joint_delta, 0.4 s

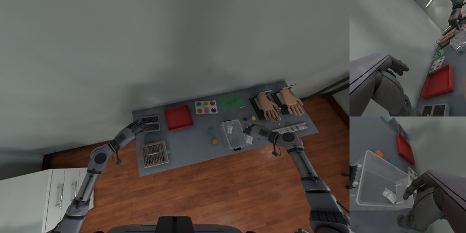R joints -12 52 87 97 -50 -97, 411 -483 115, 37 -5 -93, 39 92 11, 20, tips 15 22 125, 23 70 125, 5 44 74, -11 40 66, -27 38 59. L joints -25 29 122 81 -37 -65, 384 206 190, 45 -38 -81, -50 65 -58, 96, tips 15 12 123, 26 -105 124, 5 -106 125, -16 -106 122, -40 -102 103. Torso joints 560. Base. Head 0 69. Camera 216 0 898, 36 0 -93, 0 -100 0

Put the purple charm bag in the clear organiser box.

R553471304565462368501t500499500i500500500m500500499r500500500l500500499 L500499500498500501500t500500500i500500500m500500500 B500500500 E500500
